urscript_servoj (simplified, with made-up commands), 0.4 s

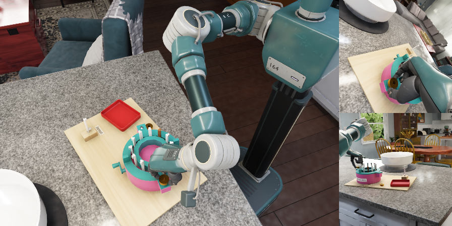R joints 104 0 -113 70 -98 100 -54, 608 30 109, -2 -6 -100, 48 -88 5, 13, tips 15 27 124, 15 66 126, 7 43 74, -10 40 66, -21 39 60. Torso joints 722. Base. Camera 785 282 721, -41 -52 -75, -78 62 -1
servoj([1.8238, -0.0079, -1.9712, 1.2146, -1.7166, 1.7472, -0.9423])
rq_move(221)
set_thumb([0.015, 0.027, 0.124])
set_index([0.015, 0.066, 0.126])
set_middle([0.007, 0.043, 0.074])
set_ring([-0.010, 0.040, 0.066])
set_little([-0.021, 0.039, 0.060])
set_torso([0.722])
set_base([0.000, 0.000, 0.0000])

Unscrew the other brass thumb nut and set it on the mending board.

servoj([1.8809, 0.1963, -1.9742, 1.5343, -1.9002, 1.4055, -1.3757])
rq_move(255)
set_thumb([0.016, 0.040, 0.121])
set_index([0.017, 0.050, 0.121])
set_middle([0.007, 0.043, 0.071])
set_ring([-0.010, 0.040, 0.063])
set_little([-0.020, 0.039, 0.057])
set_base([0.000, 0.000, 0.0003])
